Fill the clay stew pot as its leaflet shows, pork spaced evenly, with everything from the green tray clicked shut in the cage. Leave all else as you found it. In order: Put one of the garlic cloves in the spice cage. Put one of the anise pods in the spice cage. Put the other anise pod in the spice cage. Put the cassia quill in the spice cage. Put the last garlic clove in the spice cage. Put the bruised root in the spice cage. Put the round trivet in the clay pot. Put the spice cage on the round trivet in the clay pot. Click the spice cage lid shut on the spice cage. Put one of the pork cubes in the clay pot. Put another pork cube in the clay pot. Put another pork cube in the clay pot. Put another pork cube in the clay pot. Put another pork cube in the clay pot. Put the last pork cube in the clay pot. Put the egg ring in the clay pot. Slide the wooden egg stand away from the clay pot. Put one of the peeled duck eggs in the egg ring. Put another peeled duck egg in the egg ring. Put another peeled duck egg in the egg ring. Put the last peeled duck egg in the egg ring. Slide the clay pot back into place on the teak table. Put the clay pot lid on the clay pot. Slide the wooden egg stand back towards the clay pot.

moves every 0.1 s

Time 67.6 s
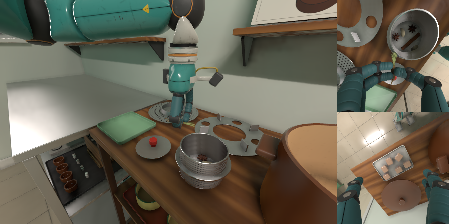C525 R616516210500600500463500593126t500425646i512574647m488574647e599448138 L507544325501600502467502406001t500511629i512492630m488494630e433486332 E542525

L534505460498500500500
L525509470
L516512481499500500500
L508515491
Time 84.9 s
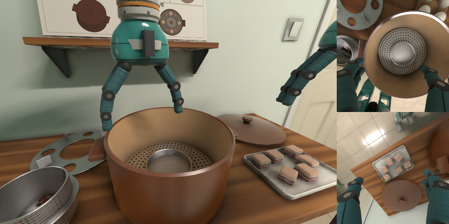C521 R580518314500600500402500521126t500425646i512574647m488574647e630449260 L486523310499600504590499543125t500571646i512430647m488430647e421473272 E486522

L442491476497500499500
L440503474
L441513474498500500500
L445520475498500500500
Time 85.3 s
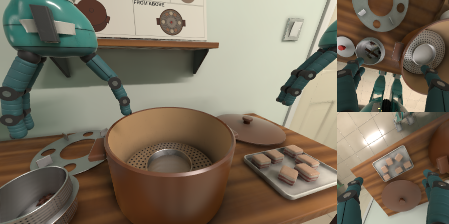C521 R580518314500600500402500521126t500425646i512574647m488574647e630449260 L461523299500600502590499543125t500571646i512430647m488430647e398473260 E486522

L451528476
L461531480
L473529487
L485520493
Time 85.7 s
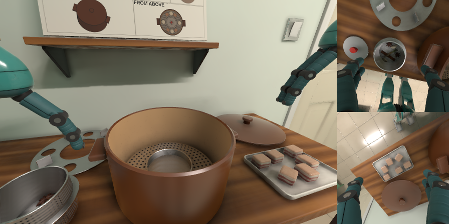C521 R580518314500600500402500521126t500425646i512574647m488574647e630449261 L443535291500600501590499543125t500571646i512430647m488430647e384479246 E486522

L494510497
hold
hold
L500511501
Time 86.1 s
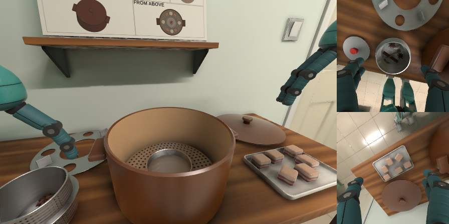C521 R580518314500600500402500521126t500425646i512574647m488574647e630449260 L442537290500600500590500543125t500571646i512430647m488430647e383480244 E486522

L500522502
L500527502
L500525502
L500521500
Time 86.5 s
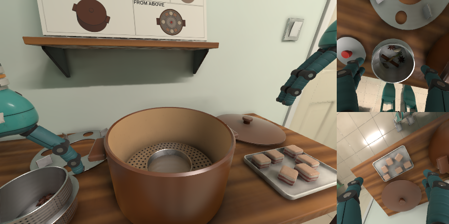C521 R580518314500600500402500521126t500425646i512574647m488574647e630449260 L442548290500600500591500543125t500571646i512430647m488430647e384485244 E486522

L501515500
L500509500
hold
hold
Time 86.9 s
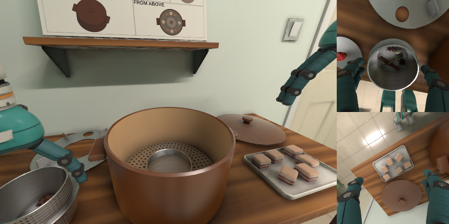C521 R580518314500600500402500521126t500425646i512574647m488574647e630449260 L442552290500600500591500543120t500569646i512432647m488432647e384487244 E486522

Lt500496500i500504500m500504500
Li500505500m500505500
Lt500496500i500504500m500504500
Lt500497500i500504500m500504500
Lt500497500i500504500m500504500
Li500504500m500504500
Lt500497500i500504500m500504500
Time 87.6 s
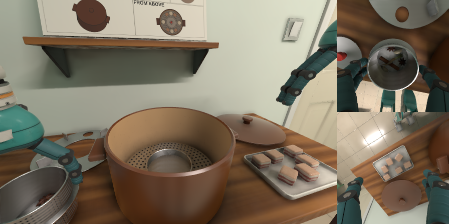C521 R580518314500600500402500521126t500425646i512574647m488574647e630449260 L442552290500600500591500543109t500564646i512438647m488438647e384487244 E486522

Lt500497500i500504500m500504500
Lt500497500i500504500m500504500
Lt500497500i500504500m500504500
Lt500497500i500504500m500504500
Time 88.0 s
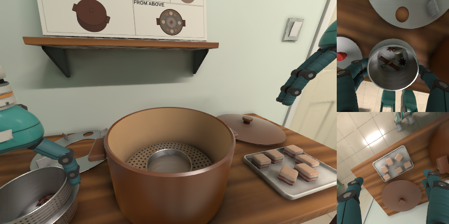C521 R580518314500600500402500521126t500425646i512574647m488574647e630449260 L442552290500600500590500543101t500561646i512443647m488443647e384487244 E486522

Lt500498500i500504500m500499500
Lt500498500i500502500m500502500
Lt500492501i500505501m500506501
Lt500486501i500510501m500511501
hold
